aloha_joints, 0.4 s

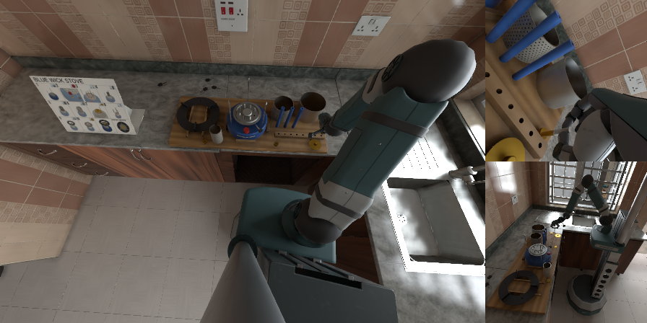R joints 13 34 127 -26 -29, 552 -120 127, 11 -32 -94, 99 16 6, 0, tips 18 35 106, 20 54 108, 7 44 68. Torso joints 784. Base. Head 12 67. Camera -3 184 832, 38 8 -92, 20 -98 0
[0.233, 0.601, 2.220, -0.452, -0.499, 0.00, 0.018, 0.035, 0.106, 0.020, 0.054, 0.108, 0.007, 0.044, 0.068, 0.784, 0.000, 0.000, 0.000, 0.205, 1.172]

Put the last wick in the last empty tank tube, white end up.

[0.053, 0.436, 2.377, -0.446, -0.503, 0.00, 0.018, 0.036, 0.105, 0.020, 0.052, 0.107, 0.007, 0.044, 0.069, 0.784, 0.000, 0.000, -0.001, 0.205, 1.172]
